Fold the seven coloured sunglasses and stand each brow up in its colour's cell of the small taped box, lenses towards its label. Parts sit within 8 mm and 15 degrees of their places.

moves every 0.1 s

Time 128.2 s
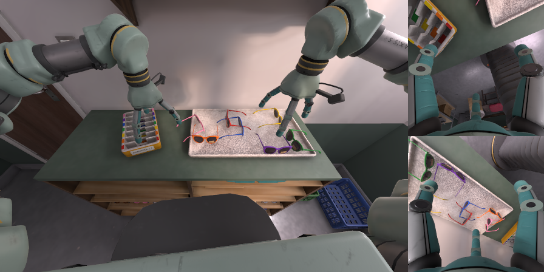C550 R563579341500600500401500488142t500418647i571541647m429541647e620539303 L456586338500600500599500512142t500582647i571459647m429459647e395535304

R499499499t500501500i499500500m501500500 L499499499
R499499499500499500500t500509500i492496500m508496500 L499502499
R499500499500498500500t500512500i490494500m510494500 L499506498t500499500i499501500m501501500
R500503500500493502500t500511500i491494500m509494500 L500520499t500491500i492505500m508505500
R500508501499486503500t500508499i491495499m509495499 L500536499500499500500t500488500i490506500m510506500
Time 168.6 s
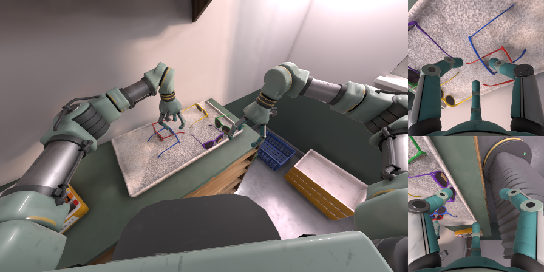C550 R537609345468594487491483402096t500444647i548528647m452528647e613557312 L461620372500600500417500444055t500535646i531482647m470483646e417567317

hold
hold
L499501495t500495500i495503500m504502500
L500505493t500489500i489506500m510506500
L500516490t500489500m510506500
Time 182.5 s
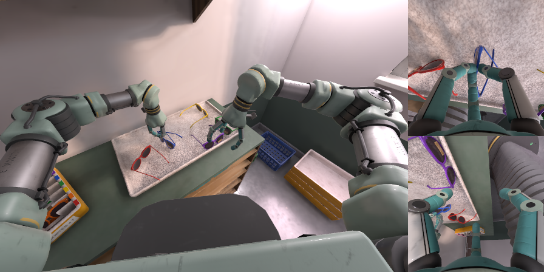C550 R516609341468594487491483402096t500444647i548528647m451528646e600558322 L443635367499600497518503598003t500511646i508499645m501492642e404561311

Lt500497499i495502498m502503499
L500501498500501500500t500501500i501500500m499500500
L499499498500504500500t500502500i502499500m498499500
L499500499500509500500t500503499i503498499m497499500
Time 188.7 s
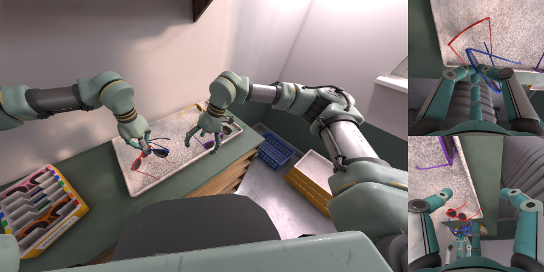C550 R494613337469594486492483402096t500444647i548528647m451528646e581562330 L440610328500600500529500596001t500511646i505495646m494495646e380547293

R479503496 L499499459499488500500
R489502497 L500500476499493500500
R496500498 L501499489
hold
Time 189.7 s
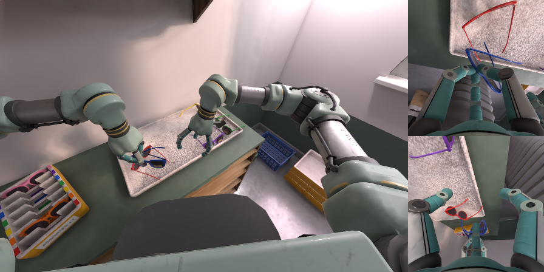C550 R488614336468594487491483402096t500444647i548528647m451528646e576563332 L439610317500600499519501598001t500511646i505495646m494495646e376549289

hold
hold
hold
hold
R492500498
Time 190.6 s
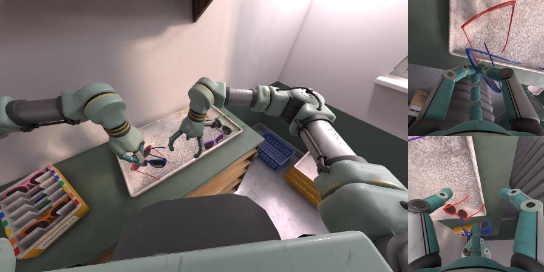C550 R478617335469594486493483402096t500444647i548528647m451528646e568564333 L440610317500600499519501598001t500511646i505495646m494495646e376549289

R459510487
R465505483
R472502481
R482499481
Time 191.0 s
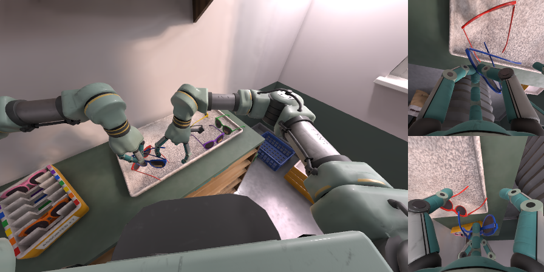C550 R468619331469594485494483402096t500444647i548528647m451528646e556566334 L440610317500600499519501598001t500511646i505495646m494495646e376549289

R490498484
R496496494
R498493505
R497485517
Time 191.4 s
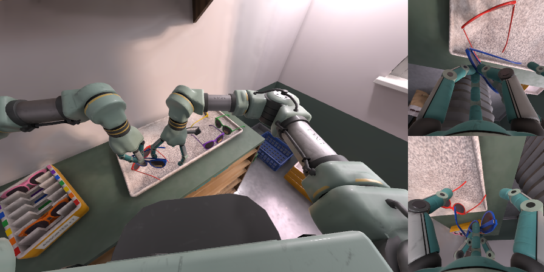C550 R465618328469594486494483402096t500444647i548528647m452528646e553566334 L440610317500600499519501598001t500511646i505495646m494495646e376549289

R494479526
R486480531500499500500
R478488532
R472501526
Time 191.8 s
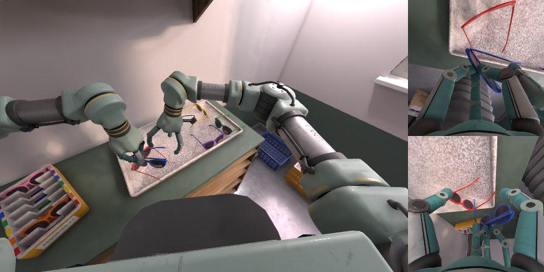C550 R459613338469594485495483402096t500444647i548528647m452528646e548562334 L440610317500600499519501598001t500511646i505495646m494495646e376549289

R472512518
R482518507
R495520499
R510513490
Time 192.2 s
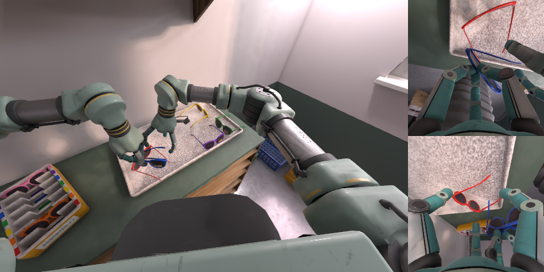C550 R453619341469594485495483402096t500444647i548528647m452528646e540564333 L440611317500600499519501598001t500511646i505495646m494495646e377549289

R521507482
R524500475
R522497471
R516496470
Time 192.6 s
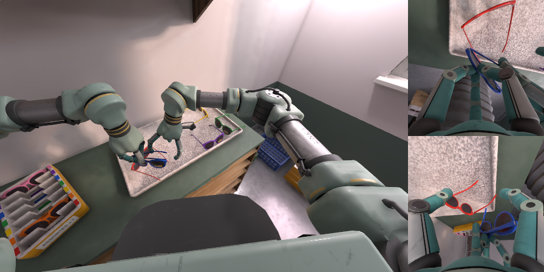C550 R460620334469594486495483402096t500444647i548528647m452528646e547566334 L440610317500600499519501598001t500511646i505495646m494495646e376549289

R510496473
R505497480
R502498487
hold
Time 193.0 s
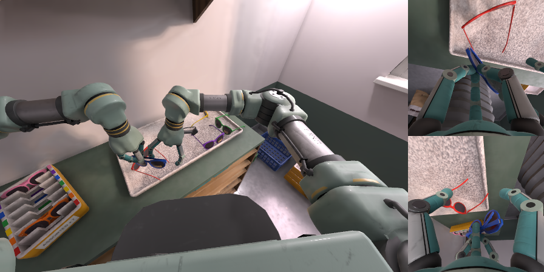C550 R462619328469594485495483402096t500444647i548528647m452528646e550566334 L440610317500600499519501598001t500511646i506495646m495495646e376549289

hold
hold
R503498501
R504497505 L501498499501499500500
R509495513 L499498498
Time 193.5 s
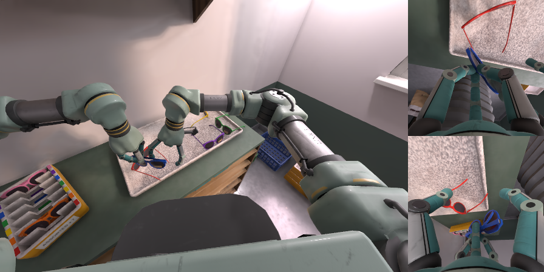C550 R462619328469594485495483402096t500444647i548528647m452528646e550566334 L440610317500600499519501598001t500511646i506495646m495495646e376549289

R516493519 L494499497500498500500
R527492520 L482500493499495500500
R539492518 L467502489499490500500
R555492514 L447503484498485499500
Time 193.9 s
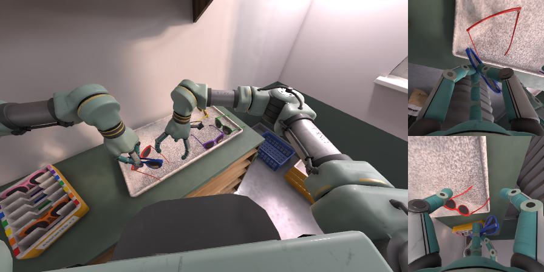C550 R469617335469594485495483402096t500444647i548528647m452528646e557564334 L435611315500600499514501599001t500511646i506495646m495495646e372549284

R568493511500501500500 L431505480498480499500
R579493510 L418506476497477500500
R584493509500501500500 L412507474497475500500
R587492510 L409507474496475501500
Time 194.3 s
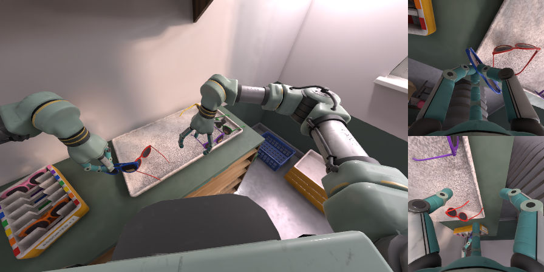C550 R489615339469594486494483402096t500444647i548528647m452528646e579562331 L414613310502600497493503600001t500511646i506495646m495495646e360552260

R587493510 L409506474496474501500
R587493510500501500500 L409506475496474501500
R587493510 L408507474497474501500
R587492510 L408507474497474501500
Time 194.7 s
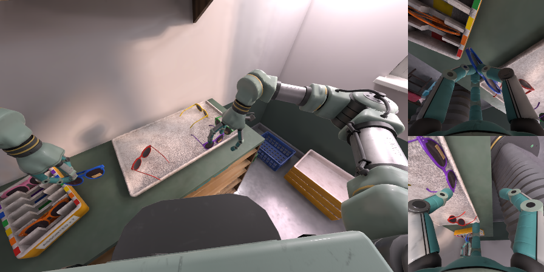C550 R521613344468594486493483402096t500444647i548528647m452528646e603560321 L380616300504600493461508592001t500511646i506495646m495495646e355555237

R587492510 L408507474496475502500
R587493510 L410506475496475502500
R587493510 L415506477496477502500
R585494511500501499500 L428505480497480502500
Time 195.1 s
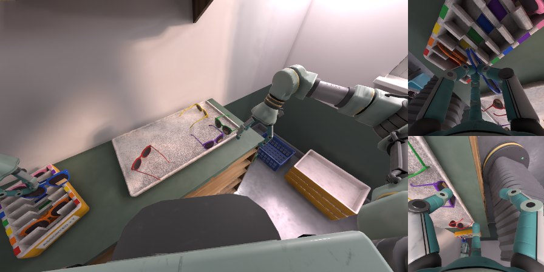C550 R549611348468594486493483402096t500444647i548528647m452528646e619557308 L350618291506599490436511576001t500511646i506495646m495495646e355556227

R581494509 L443504484497484502500
R569494508 L462502490498489502500
R556495505 L478500494499494502500
R537496503500500500500
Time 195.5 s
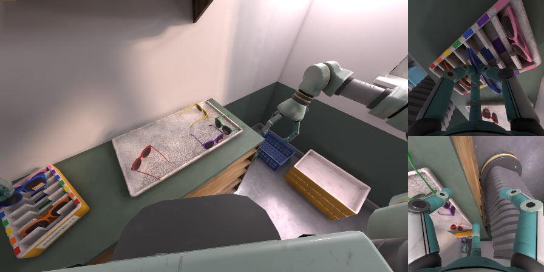C550 R573609352468594487492483402096t500444647i548528647m452528646e627555298 L334620287506599488425513565001t500511646i506495646m495495646e354556228

R522498502
hold
hold
hold
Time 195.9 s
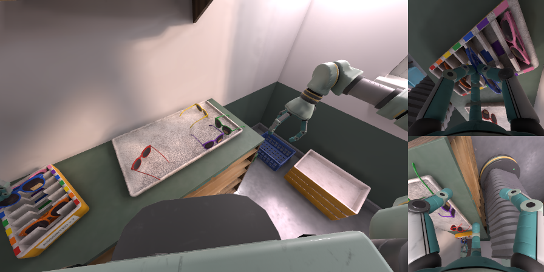C550 R578609352468594487492483402096t500444647i548528647m452528646e628554297 L333620287505599488425512565001t500511646i506495646m495495646e354556228

hold
hold
L501500499
L501503499501499500500
L501509499501498500500
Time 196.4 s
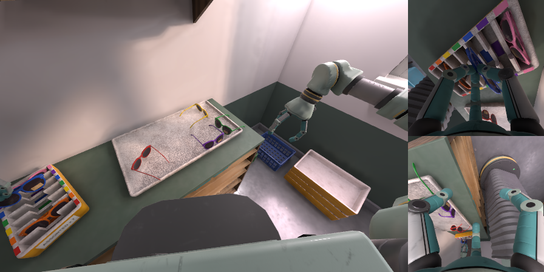C550 R578609352469594487491483402096t500444647i548528647m452528646e628554297 L333621287505599488425512565001t500511646i506495646m495495646e354556228

L501516498
L500524498501499500500
L500529499
L500529499
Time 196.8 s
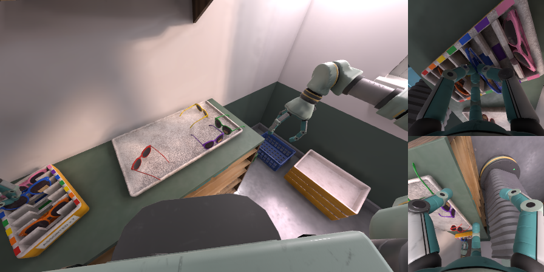C550 R578609352469594487491483402096t500444647i548528647m452528646e628554297 L333629287505599489424511564001t500511646i505495646m494495646e354557228

L501526499t500489494i487509491m513509491
L501518499t500496498i495503497m505503497
L501510499t500501500i501500500m499500500
Lt500502500i502499500m498499500
